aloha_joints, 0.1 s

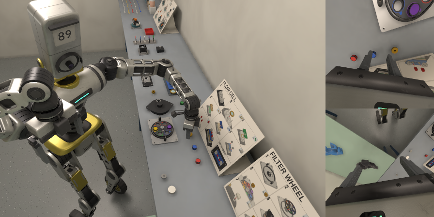R joints 159 47 -119 98 -43 109 -132, 327 -236 1313, 0 0 -100, 0 100 0, 110. L joints 71 56 -78 91 78 -85 49, 481 316 934, 4 1 -100, -26 97 0, 40. Torso joints 462. Base. Camera 769 -427 1833, -38 62 -68, 84 55 3
[1.247, 0.981, -1.360, 1.590, 1.360, -1.484, 0.855, 0.37, 2.775, 0.812, -2.076, 1.719, -0.743, 1.895, -2.307, 1.00, 0.462, 0.000, 0.000, 0.000]

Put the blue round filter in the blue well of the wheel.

[1.273, 0.858, -1.360, 1.390, 1.376, -1.509, 0.650, 0.37, 2.775, 0.812, -2.076, 1.719, -0.742, 1.895, -2.306, 1.00, 0.462, 0.000, 0.000, 0.000]
